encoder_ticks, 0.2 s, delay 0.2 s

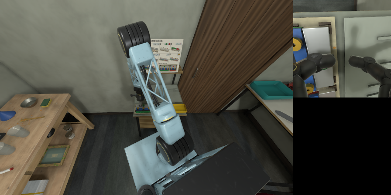R joints -5 43 -10 125 43 3 -15, 623 -56 58, 18 -8 -98, 86 -47 20, 23, tips 0 -25 158, 30 124 158, 0 22 160, -30 119 162. Torso joints 611. Camera 9 169 937, 57 -27 -78, -43 -90 0
1989,2539,1933,3465,2534,2086,1873,23,0,-25,158,30,124,158,0,22,160,-30,119,162,611

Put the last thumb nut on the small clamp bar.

2181,2565,2065,3409,2310,2007,1655,23,0,-24,157,30,125,157,0,22,160,-30,122,159,611
